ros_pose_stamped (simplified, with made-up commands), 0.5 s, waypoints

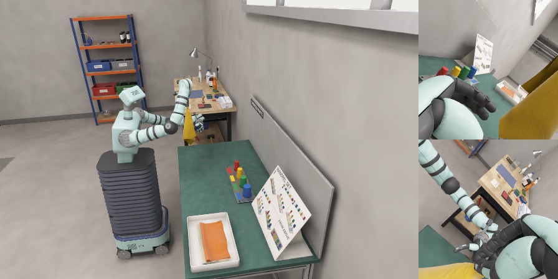R 477 -71 477, 1 1 -100, 7 100 1, 0, tips 14 38 102, 19 44 105, 3 45 105. L 532 72 219, -67 -73 -13, -73 68 2, 36, tips 13 -15 105, 18 -63 106, 3 -64 105. Base. Camera 452 -1915 1131, 8 89 -45, 99 -12 -4
right_pose: {position: {x: 0.4766, y: -0.0707, z: 0.4767}, orientation: {x: 0.034, y: 0.999, z: 0.006, w: 0.004}}
right_gripper: {position: 0.0000}
right_thumb: {thumb_x: 0.0140, thumb_y: 0.0382, thumb_z: 0.1023}
right_index: {index_x: 0.0187, index_y: 0.0441, index_z: 0.1047}
right_middle: {middle_x: 0.0030, middle_y: 0.0454, middle_z: 0.1048}
left_pose: {position: {x: 0.5320, y: 0.0722, z: 0.2190}, orientation: {x: 0.307, y: -0.686, z: 0.258, w: 0.607}}
left_gripper: {position: 0.0360}
left_thumb: {thumb_x: 0.0128, thumb_y: -0.0150, thumb_z: 0.1046}
left_index: {index_x: 0.0179, index_y: -0.0635, index_z: 0.1056}
left_middle: {middle_x: 0.0033, middle_y: -0.0638, middle_z: 0.1054}
base: {forward: 0.0000, left: 0.0000, turn_left: 0.000}

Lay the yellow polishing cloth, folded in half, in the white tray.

right_pose: {position: {x: 0.4640, y: -0.0737, z: 0.4845}, orientation: {x: -0.013, y: 1.000, z: 0.006, w: 0.024}}
right_thumb: {thumb_x: 0.0141, thumb_y: 0.0476, thumb_z: 0.0981}
right_index: {index_x: 0.0172, index_y: 0.0354, index_z: 0.1008}
right_middle: {middle_x: 0.0041, middle_y: 0.0414, middle_z: 0.1027}
left_pose: {position: {x: 0.5263, y: 0.0618, z: 0.2028}, orientation: {x: 0.259, y: -0.678, z: 0.240, w: 0.645}}
left_gripper: {position: 0.0361}
left_thumb: {thumb_x: 0.0129, thumb_y: -0.0148, thumb_z: 0.1046}
left_index: {index_x: 0.0179, index_y: -0.0640, index_z: 0.1056}
base: {forward: 0.0000, left: 0.0005, turn_left: 0.000}
